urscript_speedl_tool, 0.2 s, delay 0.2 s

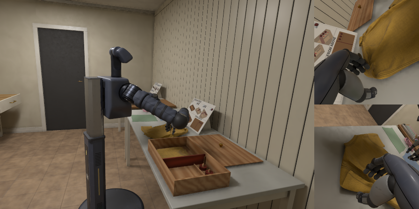R 127 521 1424, -2 99 10, -67 -9 73, 44, tips 15 17 124, 21 76 125, 4 76 125, -13 77 122, -28 79 109. L 83 509 1835, 17 98 5, -71 8 70, 44, tips 15 -17 125, 21 -77 125, 4 -76 126, -12 -77 122, -28 -79 109. Base. Camera 605, 1 21 98, 100 -4 0

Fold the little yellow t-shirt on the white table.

speedl(in_tool([0.000, 0.001, 0.006, 0.00, 0.00, 0.00]), a=5) # right
rq_move(137) # right
set_thumb([0.000, 0.000, 0.000]) # right
set_index([0.000, 0.000, 0.000]) # right
set_middle([0.000, 0.000, 0.000]) # right
set_ring([0.000, 0.000, 0.000]) # right
set_little([0.000, 0.000, 0.000]) # right
speedl(in_tool([-0.008, -0.004, 0.001, 0.00, 0.00, 0.00]), a=5) # left
rq_move(137) # left
set_thumb([0.000, 0.000, 0.000]) # left
set_index([0.000, 0.000, 0.000]) # left
set_middle([0.000, 0.000, 0.000]) # left
set_ring([0.000, 0.000, 0.000]) # left
set_little([0.000, 0.000, 0.000]) # left
set_base([0.000, 0.000, 0.00])
